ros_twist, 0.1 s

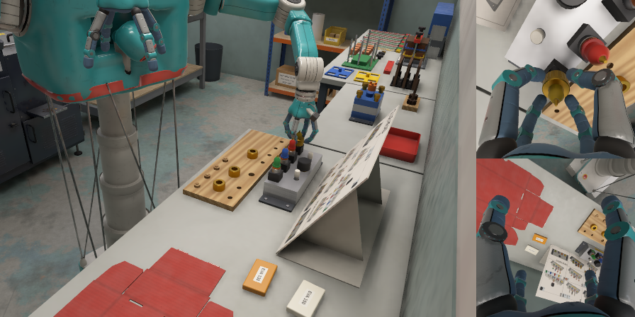R 416 -199 1242, 0 0 -100, 0 100 0, 126, tips 0 -73 123, 72 0 123, 0 72 123, -72 0 123. L 442 360 903, 1 -1 -100, 17 -99 1, 39, tips 0 26 123, 26 0 123, 0 -26 124, -26 0 123. Base. Camera 1009 -571 1434, -57 65 -50, 73 68 6

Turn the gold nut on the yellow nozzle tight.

right_twist: {linear: {x: 0.000, y: 0.000, z: 0.000}, angular: {x: 0.00, y: 0.00, z: 0.00}}
right_gripper: {position: 0.126}
right_thumb: {thumb_x: 0.000, thumb_y: 0.000, thumb_z: 0.000}
right_index: {index_x: 0.000, index_y: 0.000, index_z: 0.000}
right_middle: {middle_x: 0.000, middle_y: 0.000, middle_z: 0.000}
right_ring: {ring_x: 0.000, ring_y: 0.000, ring_z: 0.000}
left_twist: {linear: {x: 0.000, y: 0.000, z: 0.000}, angular: {x: 0.01, y: -0.01, z: 2.11}}
left_gripper: {position: 0.039}
left_thumb: {thumb_x: 0.000, thumb_y: 0.000, thumb_z: 0.000}
left_index: {index_x: 0.000, index_y: 0.000, index_z: 0.000}
left_middle: {middle_x: 0.000, middle_y: 0.000, middle_z: 0.000}
left_ring: {ring_x: 0.000, ring_y: 0.000, ring_z: 0.000}
cmd_vel: {linear: {x: 0.000, y: 0.000}, angular: {z: 0.00}}
